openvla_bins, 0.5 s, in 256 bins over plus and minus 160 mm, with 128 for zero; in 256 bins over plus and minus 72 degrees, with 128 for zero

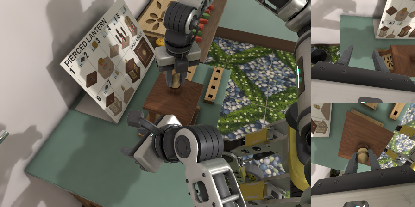R 59 -67 681, 2 60 80, 97 -20 13, 29. L -49 87 534, -56 11 82, 57 -67 48, 54. Base. Camera 746, -2 -60 -80

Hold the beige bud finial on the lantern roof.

127 128 128 129 153 162 1 128 128 128 128 128 128 125 128 128 128
